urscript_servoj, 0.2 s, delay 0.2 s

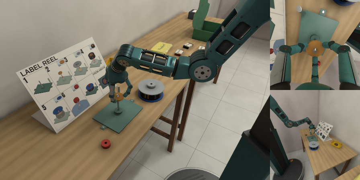R joints -56 18 80 -24 -66 -142, 371 362 116, 0 0 -100, -93 -37 0, 48, tips 0 -32 152, 28 16 152, -29 17 152. Torso joints 821. Base. Camera -298 531 687, 73 -28 -62, -35 -94 1
servoj([-0.9798, 0.3168, 1.4044, -0.4113, -1.1483, -2.4794])
rq_move(171)
set_thumb([0.000, -0.032, 0.152])
set_index([0.028, 0.016, 0.152])
set_middle([-0.029, 0.017, 0.152])
set_torso([0.821])
set_base([0.000, 0.000, 0.0000])

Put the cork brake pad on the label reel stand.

servoj([-0.9777, 0.3173, 1.3827, -0.4141, -1.1277, -2.4721])
rq_move(197)
set_thumb([0.000, -0.022, 0.148])
set_index([0.021, 0.006, 0.149])
set_middle([-0.022, 0.007, 0.149])
set_base([0.000, 0.000, 0.0002])
